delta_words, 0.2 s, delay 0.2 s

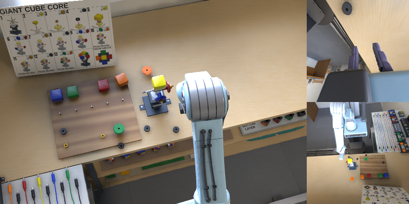R 220 1228 481, 18 98 -3, -14 6 99, 33. Base. Camera 1336, 6 92 40, 100 -6 0

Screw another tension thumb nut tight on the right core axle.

R left 7 down 37 near 42 tipaway 3 cw 3 tipright 22 B500500500
